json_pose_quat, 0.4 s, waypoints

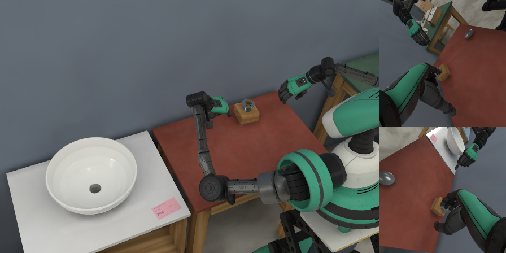R 519 -93 207, 29 -9 -95, 11 99 -6, 46, tips 16 16 124, 21 77 125, 4 77 125, -13 78 121, -27 80 110. L 550 242 186, 30 -10 -95, 10 99 -7, 71, tips 15 12 123, 15 -104 124, 6 -44 75, -10 -40 66, -22 -39 60. Base. Camera -480 906 1470, 59 -31 -74, -41 -91 5
{"right": {"position": [0.519, -0.093, 0.207], "rotation": [0.151, 0.048, 0.987, -0.040], "gripper": 0.046, "thumb": [0.016, 0.016, 0.124], "index": [0.021, 0.077, 0.125], "middle": [0.004, 0.077, 0.125], "ring": [-0.013, 0.078, 0.121], "little": [-0.027, 0.080, 0.110]}, "left": {"position": [0.550, 0.242, 0.186], "rotation": [0.152, 0.045, 0.986, -0.043], "gripper": 0.071, "thumb": [0.015, 0.012, 0.123], "index": [0.015, -0.104, 0.124], "middle": [0.006, -0.044, 0.075], "ring": [-0.010, -0.040, 0.066], "little": [-0.022, -0.039, 0.060]}, "base": [0.000, 0.000, 0.000]}

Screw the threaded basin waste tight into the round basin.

{"right": {"position": [0.520, -0.091, 0.207], "rotation": [0.151, 0.048, 0.986, -0.041], "ring": [-0.013, 0.079, 0.122]}, "left": {"position": [0.550, 0.244, 0.186], "rotation": [0.152, 0.045, 0.986, -0.044], "index": [0.015, -0.105, 0.124], "little": [-0.021, -0.038, 0.061]}, "base": [0.000, -0.024, 0.001]}
